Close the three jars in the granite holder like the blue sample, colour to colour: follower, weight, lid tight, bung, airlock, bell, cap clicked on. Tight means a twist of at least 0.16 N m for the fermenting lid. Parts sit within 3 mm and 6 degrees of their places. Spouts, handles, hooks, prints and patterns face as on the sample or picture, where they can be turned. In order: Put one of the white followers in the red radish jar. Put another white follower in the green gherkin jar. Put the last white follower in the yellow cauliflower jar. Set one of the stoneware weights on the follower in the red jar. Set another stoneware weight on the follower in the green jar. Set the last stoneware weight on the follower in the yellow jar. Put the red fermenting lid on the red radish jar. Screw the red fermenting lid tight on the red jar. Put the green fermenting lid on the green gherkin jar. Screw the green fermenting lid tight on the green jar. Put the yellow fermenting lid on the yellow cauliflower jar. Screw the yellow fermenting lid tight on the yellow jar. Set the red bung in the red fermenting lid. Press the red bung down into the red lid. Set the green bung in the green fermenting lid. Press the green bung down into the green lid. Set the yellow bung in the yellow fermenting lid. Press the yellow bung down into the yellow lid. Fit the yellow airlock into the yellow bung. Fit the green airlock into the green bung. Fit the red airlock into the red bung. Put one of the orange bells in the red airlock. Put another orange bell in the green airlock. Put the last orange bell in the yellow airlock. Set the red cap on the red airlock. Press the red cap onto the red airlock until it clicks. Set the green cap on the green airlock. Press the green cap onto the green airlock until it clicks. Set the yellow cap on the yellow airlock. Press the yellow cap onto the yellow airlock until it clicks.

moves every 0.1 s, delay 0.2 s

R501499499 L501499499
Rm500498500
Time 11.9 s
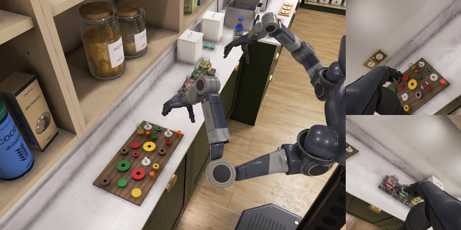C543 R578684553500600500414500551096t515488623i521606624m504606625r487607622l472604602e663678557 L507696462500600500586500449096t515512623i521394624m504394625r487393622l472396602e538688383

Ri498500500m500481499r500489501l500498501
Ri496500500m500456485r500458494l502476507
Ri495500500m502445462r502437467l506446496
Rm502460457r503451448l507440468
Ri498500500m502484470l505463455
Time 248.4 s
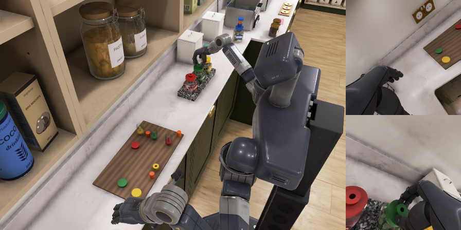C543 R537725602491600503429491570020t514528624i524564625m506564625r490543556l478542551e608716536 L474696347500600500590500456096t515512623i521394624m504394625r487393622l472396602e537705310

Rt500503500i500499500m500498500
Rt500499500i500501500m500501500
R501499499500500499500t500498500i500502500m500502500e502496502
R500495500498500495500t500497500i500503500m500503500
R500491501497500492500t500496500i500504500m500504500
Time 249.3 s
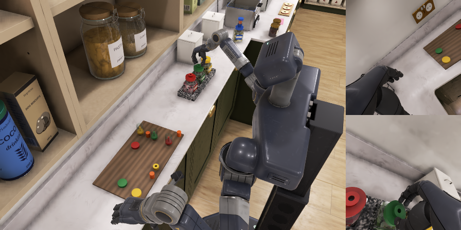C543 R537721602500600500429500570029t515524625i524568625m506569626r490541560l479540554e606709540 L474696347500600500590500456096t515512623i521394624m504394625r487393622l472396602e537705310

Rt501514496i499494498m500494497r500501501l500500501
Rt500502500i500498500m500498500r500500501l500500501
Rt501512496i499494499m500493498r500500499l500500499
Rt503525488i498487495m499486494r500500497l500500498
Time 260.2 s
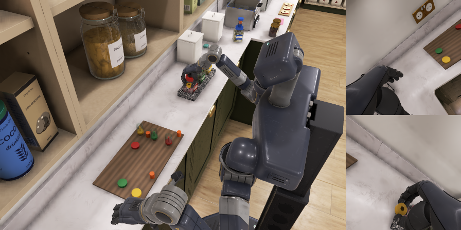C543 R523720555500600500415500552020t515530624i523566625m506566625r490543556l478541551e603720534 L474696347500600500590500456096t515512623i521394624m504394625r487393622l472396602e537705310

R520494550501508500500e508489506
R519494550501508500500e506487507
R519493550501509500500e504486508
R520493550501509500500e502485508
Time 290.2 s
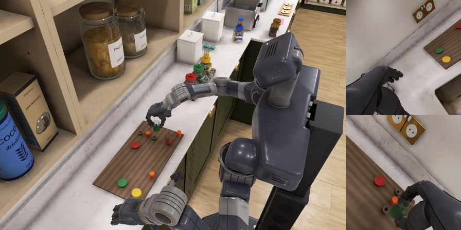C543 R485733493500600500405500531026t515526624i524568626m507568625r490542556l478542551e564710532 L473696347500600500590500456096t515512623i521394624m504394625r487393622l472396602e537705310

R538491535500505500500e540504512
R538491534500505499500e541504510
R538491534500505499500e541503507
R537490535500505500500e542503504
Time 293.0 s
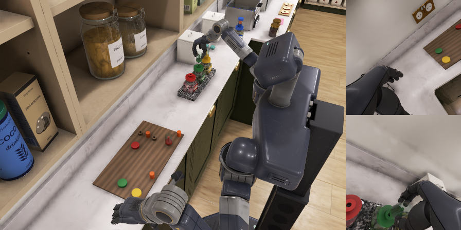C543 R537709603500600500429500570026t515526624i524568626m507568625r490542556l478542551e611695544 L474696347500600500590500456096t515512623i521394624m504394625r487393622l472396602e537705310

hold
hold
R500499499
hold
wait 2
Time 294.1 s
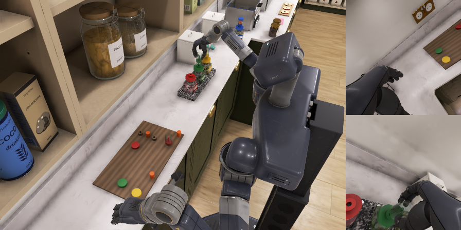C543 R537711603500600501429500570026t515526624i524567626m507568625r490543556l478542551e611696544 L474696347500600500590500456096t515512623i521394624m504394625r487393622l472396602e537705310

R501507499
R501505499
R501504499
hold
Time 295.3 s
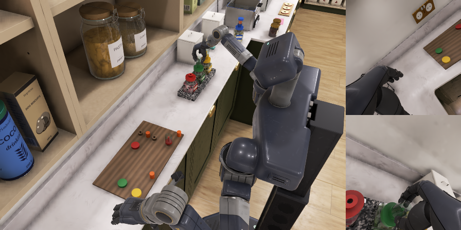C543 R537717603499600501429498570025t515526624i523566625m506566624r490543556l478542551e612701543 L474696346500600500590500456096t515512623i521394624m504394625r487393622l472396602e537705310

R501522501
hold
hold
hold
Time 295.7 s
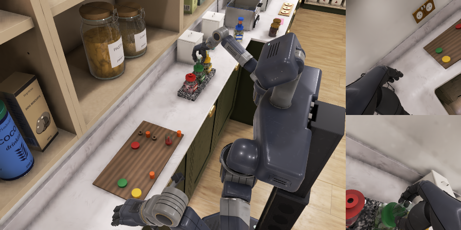C543 R537718603498600502429498570025t515526624i523566625m506566624r490543556l478542551e612702542 L474696346500600500590500456096t515512623i521394624m504394625r487393622l472396602e537705310

R502513500
R502506500e502498500
R502501501e502495501
R502496500t503529490i499486496
R502496499
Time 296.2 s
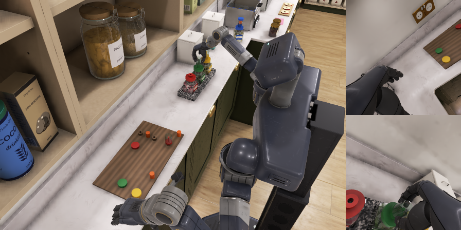C543 R537718603500600500428500570025t515526624i523566625m506566624r490543556l478542551e612700543 L474696347500600500590500456096t515512623i521394624m504394625r487393622l472396602e537705310

hold
hold
R501497499
Rt502522493i498489497m500491497
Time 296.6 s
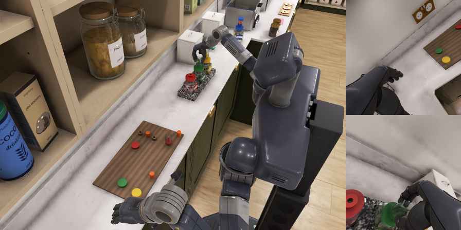C543 R537717603500600500429500570025t515526624i524566625m506566624r490543556l478542551e612700543 L474696347500600500590500456096t515512623i521394624m504394625r487393622l472396602e537705310

Rt501508498i499496499m500497499
R501497499t500499500i500501500m500501500
Rt500498500i500502500m500502500
Rt500498500i500503500m500503500
Rt500497500i500504500m500504500
Rt500494500i500506500m500506500r500498503l501498503
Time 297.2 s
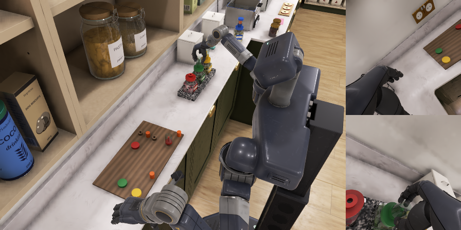C543 R537717603500600500429500570030t515523625i525569625m506569625r490543556l478542551e612700543 L474696347500600500590500456096t515512623i521394624m504394625r487393622l472396602e537705310

Rt500495500i499505500r500499503l501497504
Rt500498500r500498506l500499503
R501499499t500498500i499503500m500503501l500499502
R501493499i500502500r500500502l500500502
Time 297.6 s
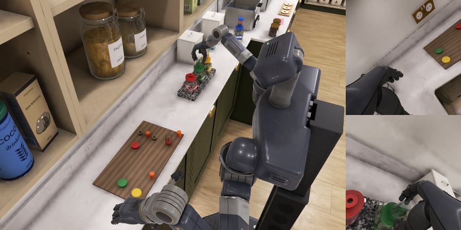C543 R537717603500600500429500570041t515518625i524575625m506575625r490541561l478540555e612700543 L474696347500600500590500456096t515512623i521394624m504394625r487393622l472396602e537705310

R501485498r500500502
R498476492r500499503l501500502
R495473483500498500500
R490485468500495500500r500500502l500500502e502498500
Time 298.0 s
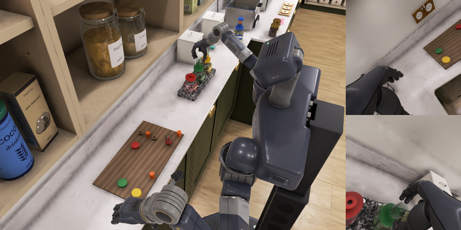C543 R537711601500600500429500570045t515517625i524577625m506577626r490540564l478540557e611697544 L474696347500600500590500456096t515512623i521394624m504394625r487393622l472396602e537705310

R486501455500494500500l500500502e505510496
R485509450500494500500e504515495
R484511450500493500500e501515495
R484512450499493500500e499515495
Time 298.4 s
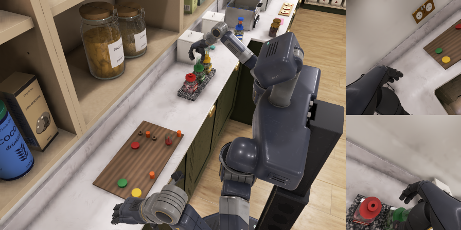C543 R531709584500600500423500564045t515517625i524577625m506577626r490540566l478539559e612699543 L474696347500600500590500456096t515512623i521394624m504394625r487393622l472396602e537705310

R484512450499493500500e495513496
R484512450500493500500e493512497
R484512450500493500500e491512497
R484511450499493500500e488510498
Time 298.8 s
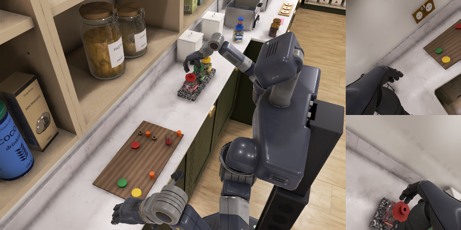C543 R523714562500600501417500555045t515517625i524577625m506577626r490540566l478540559e611705541 L474696347500600500590500456096t515512623i521394624m504394625r487393622l472396602e537705310

R484511450499493500500e486508499
R485512451500494500500e484507499
R484512451500494500500e481507499
R484512450499493500500e478506499
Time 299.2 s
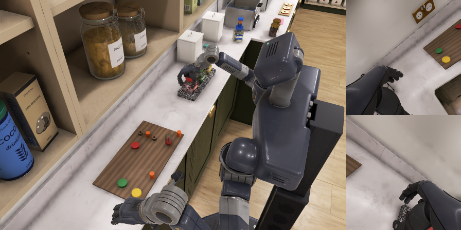C543 R516720539500600500412500547045t515517625i524577625m506577626r490540566l478540559e605709540 L474696347500600500590500456096t515512623i521394624m504394625r487393622l472396602e537705310

R484511450499493500500e476504500
R484511451500493500500
R485512451500493500500
R485512451500493501500
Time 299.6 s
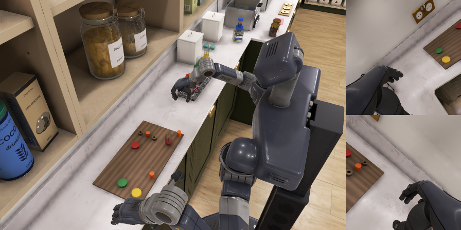C543 R508725517500600500407500537045t515517625i524577625m506577626r490540566l478540559e594711540 L474696347500600500590500456096t515512623i521394624m504394625r487393622l472396602e537705310

R484511451500493501500e466502493
R484511450499493500500e463500492
R485511451499494500500e463501489
R486511455500494500500e465502486
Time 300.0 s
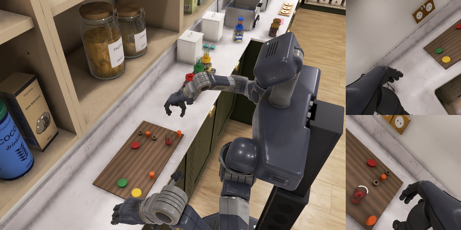C543 R500730495500600500404500527045t515517625i524577625m506577626r490540566l478540559e578712537 L474696347500600500590500456096t515512623i521394624m504394625r487393622l472396602e537705310

R488510460500494500500e470501486
R492507471500496501500
R496503483500498501500
R499501493
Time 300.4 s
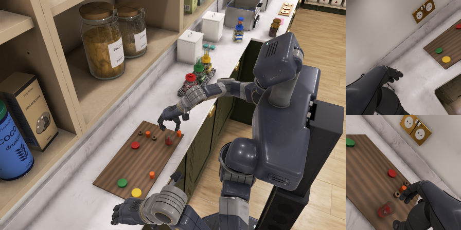C543 R494735477500600500402500519045t515517625i524577625m506577626r490540566l478540559e565713531 L473696347500600500590500456096t515512623i521394624m504394625r487393622l472396602e537705310

hold
hold
R501499501
hold
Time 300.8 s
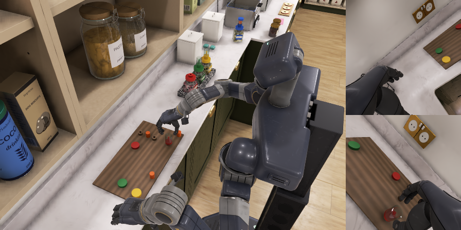C543 R494735475500600500402500518045t515517625i524577625m506577626r490540566l478540559e563713530 L474696347500600500590500456096t515512623i521394624m504394625r487393622l472396602e537705310

hold
hold
R502499502
hold
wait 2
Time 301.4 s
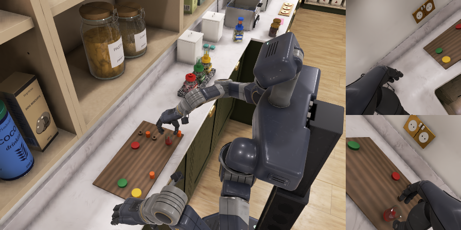C543 R494735476500600500402500518045t515517625i524577625m506577626r490540566l478540559e563713530 L474696347500600500590500456096t515512623i521394624m504394625r487393622l472396602e537705310

R501505501
R501511501
R501517501
R501521500
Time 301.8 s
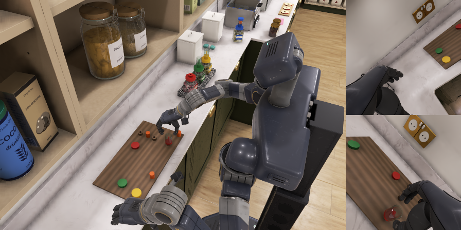C543 R494738476500600500402500518045t515517625i524577625m506577626r490540566l478540559e565714530 L474696347500600500590500456096t515512623i521394624m504394625r487393622l472396602e537705310

R502518500
R502511501t500505500i500496500m500495500e506503501
R501505501t500506500i500495500
Rm500494500
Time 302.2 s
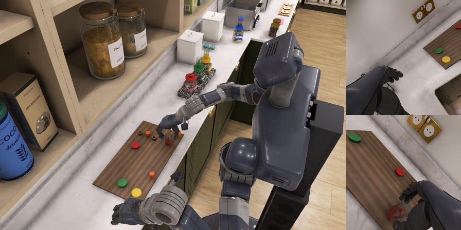C543 R494745476500600500402500518043t515518625i524576625m506576626r490540566l478540559e568718529 L474696347500600500590500456096t515512623i521394624m504394625r487393622l472396602e537705310

Rt500505500i500495500m500494500
Rt500505500i500496500m500494500
Rt500505500i500495500m500494500
Rt500500499i500495500m500499499
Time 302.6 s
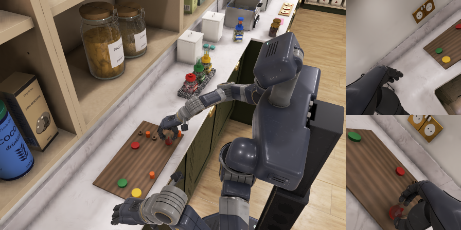C543 R494746476500600500402500518029t515524625i524569625m506568626r490540566l478540559e568718529 L474696347500600500590500456096t515512623i521394624m504394625r487393622l472396602e537705310

Rt500502499i499500500m500498499
Rt501509498i500499499m500496498
Rt501514497i499497499m500494498r500500497l501500498
hold
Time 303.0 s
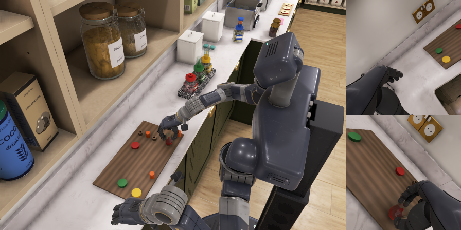C543 R494746476500600500402500518028t515524624i523568625m506567625r490540566l478540559e568718529 L474696347500600500590500456096t515512623i521394624m504394625r487393622l472396602e537705310

Ri499495499m500493498r500500497l501500497
R502493500t500511498r500500497
R502485501l500500498
R502474504t500512498r500500497l500500498
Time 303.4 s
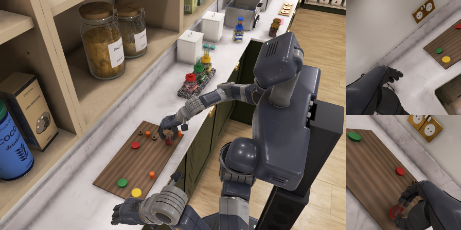C543 R494743476500600500402500518027t515526624i523568625m506567626r490540562l479540556e568717529 L474696347500600500590500456096t515512623i521394624m504394625r487393622l472396602e537705310

R504466510499501500500i500495499l500500498
R508469524499504500500r500501497l500501498e505485512
R512476539500507500500e519489516
R515482547500508500500r500501498l500501498e528495515
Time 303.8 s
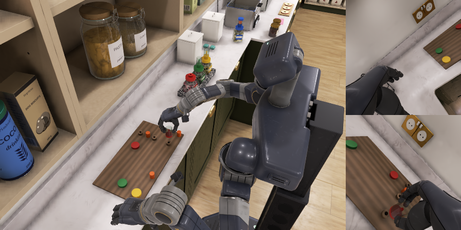C543 R495732481500600500402500521026t515526625i524568625m506567626r490540559l479540553e567712533 L473696347500600500590500456096t515512623i521394624m504394625r487393622l472396602e537705310

R517487550500508500500e533498513
R516489550500508500500t501512497r500501498e534498511
R515489550500508500500e532497508
R515489550500509500500e530497506
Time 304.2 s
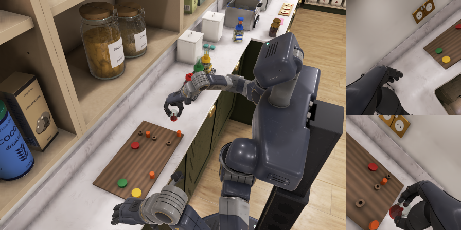C543 R502725503500600500406500533026t515526625i524568625m506567626r490541557l478541552e581711539 L474696347500600500590500456096t515512623i521394624m504394625r487393622l472396602e537705310

R516489550500509500500r499502499l500501499e528496505
R516489550501508500500
R516488551501508499500
R516488550500508499500
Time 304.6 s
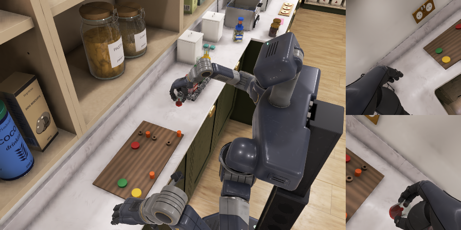C543 R509720528500600500411500546026t515526625i524568625m506567626r490543556l478542551e594709541 L474696347500600500590500456096t515512623i521394624m504394625r487393622l472396602e537705310

R515489550500509500500e520493503
R515489550501509500500t501513496i499494498m500492497e517491503
R516489550501508500500t501514496i499493498e512492502
R516489549500508500500t501515496e511491503
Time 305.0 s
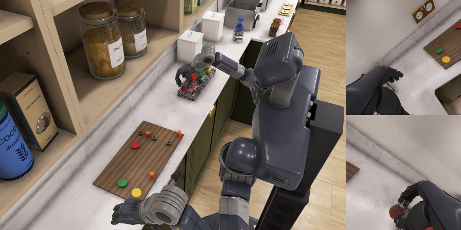C543 R515716548500600500418500557026t515526624i524568625m506567626r490543556l478542551e602706542 L474696347500600500590500456096t515512623i521394624m504394625r487393622l472396602e537705310

R515488549500509500500e509488504
R514489546500508500500
R513491540501507501500
R510493528501505501500
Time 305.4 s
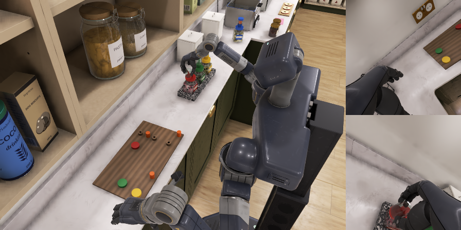C543 R521711570501600499425501566026t515526624i524567625m506567625r490543556l478542551e606702543 L474696347500600500590500456096t515512623i521394624m504394625r487393622l472396602e537705310

R506495517501503500500
R503498507
R501499501
hold
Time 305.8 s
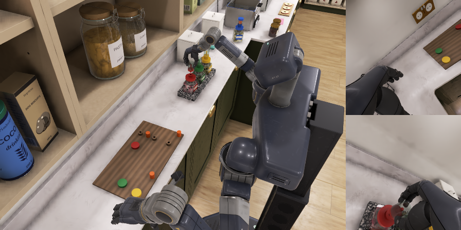C543 R524709579500600500429500570026t515526624i524567625m506567625r490543556l478542551e607700544 L474696347500600500590500456096t515512623i521394624m504394625r487393622l472396602e537705310

hold
hold
hold
R501500498
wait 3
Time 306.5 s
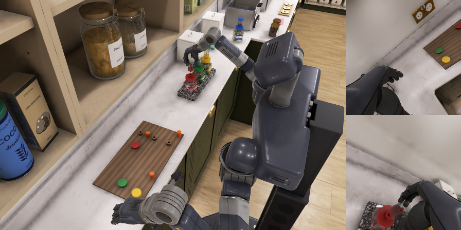C543 R524709579500600500429500570026t515526624i524567625m506567625r490543556l478542551e607700544 L474696347500600500590500456096t515512623i521394624m504394625r487393622l472396602e537705310

R501503500
R501506501
R502508501
R502508500
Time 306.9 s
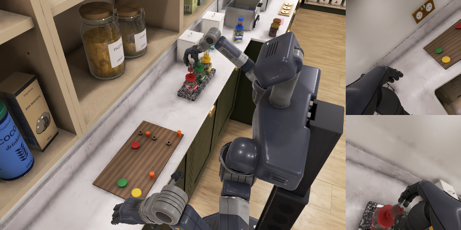C543 R524711579500600500429500570026t515526624i524567625m506567625r490543556l478542551e607701543 L474696347500600500590500456096t515512623i521394624m504394625r487393622l472396602e537705310

R501507500
R501506500
R501504499
hold
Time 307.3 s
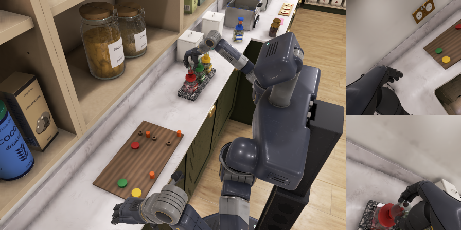C543 R524714579500600500429500570026t515526624i524567625m506567625r490543556l478542551e607704542 L474696347500600500590500456096t515512623i521394624m504394625r487393622l472396602e537705310

hold
hold
R501503500t502522494i498490498m500488496r500500501l501500501e502499500
R501508500t503528490i498487496m499486494
R501512499m499485494
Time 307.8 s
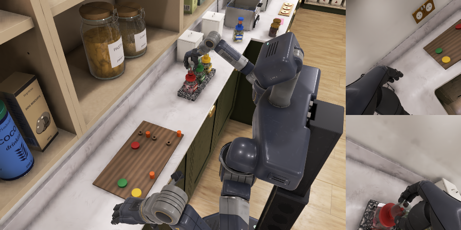C543 R524715579500600500429500570026t515526624i524567625m506567625r490543556l478542551e608704542 L474696347500600500590500456096t515512623i521394624m504394625r487393622l472396602e537705310

R501514499t503529490i498487496r500500499
R501518500l500500499
R501522501
R501522501
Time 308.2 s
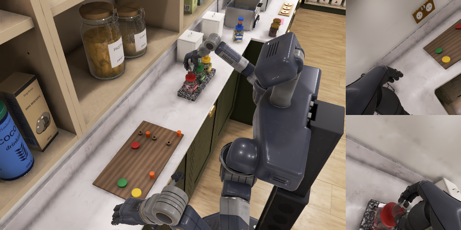C543 R524717579499600502429498570024t515527624i524567625m506566625r490543556l478542551e609706541 L474696347500600500590500456096t515512623i521394624m504394625r487393622l472396602e537705310

hold
hold
R501511501
R501505501
